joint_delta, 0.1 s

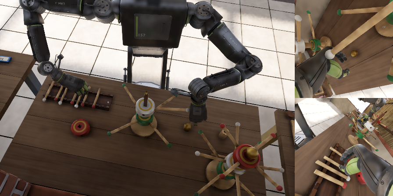R joints 55 97 -95 110 142 -46 -108, 253 -352 71, 3 17 -98, 16 97 17, 14, tips 15 32 125, 23 61 125, 6 61 125, -10 40 66, -21 39 60. L joints 65 46 -70 113 62 -104 49, 403 221 151, -47 28 -84, -87 4 50, 30, tips 15 -24 125, 24 -69 126, 6 -69 125, -10 -40 66, -21 -39 60. Torso joints 427. Base. Camera 893 -44 1073, -52 3 -85, -2 100 5

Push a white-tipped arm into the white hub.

R500500500499501499498501t500500500i500500500m500500500r500500500l500500500 L498481496498495494515499t500500500i500500500m500500500r499500500l500501499
